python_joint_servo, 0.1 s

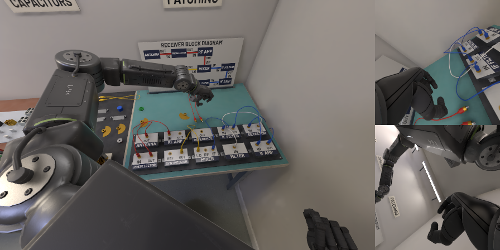R joints -51 11 17 136 158 -59 -154, 277 -187 1086, 91 42 8, -24 35 91, 12, tips 14 22 90, 14 57 91, 5 36 63, -8 34 55, -18 33 50. L joints 91 54 -108 99 73 -33 21, 574 192 979, 7 -5 -100, -83 55 -8, 12, tips 15 -22 91, 14 -57 91, 5 -36 63, -8 -34 55, -18 -33 50. Torso joints 781. Base. Head 29 53. Camera 117 36 1443, 53 29 -80, 48 -88 0
right.servo_j([-0.884, 0.193, 0.295, 2.375, 2.751, -1.025, -2.679])
right.gripper.move(0.012)
right.move_thumb(0.014, 0.022, 0.090)
right.move_index(0.014, 0.057, 0.091)
right.move_middle(0.005, 0.036, 0.063)
right.move_ring(-0.008, 0.034, 0.055)
right.move_little(-0.018, 0.033, 0.050)
left.servo_j([1.580, 0.945, -1.878, 1.733, 1.279, -0.569, 0.366])
left.gripper.move(0.012)
left.move_thumb(0.015, -0.022, 0.091)
left.move_index(0.014, -0.057, 0.091)
left.move_middle(0.005, -0.036, 0.063)
left.move_ring(-0.008, -0.034, 0.055)
left.move_little(-0.018, -0.033, 0.050)
torso.move(0.781)
base.move(0.000, 0.000, 0.000)
head.move(0.498, 0.926)

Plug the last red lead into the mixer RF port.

right.servo_j([-0.884, 0.193, 0.295, 2.374, 2.751, -1.027, -2.680])
right.move_thumb(0.014, 0.021, 0.091)
right.move_little(-0.018, 0.033, 0.049)
left.servo_j([1.500, 0.830, -1.897, 1.625, 1.101, -0.703, 0.713])
left.gripper.move(0.013)
left.move_thumb(0.014, -0.021, 0.091)
left.move_little(-0.018, -0.033, 0.049)
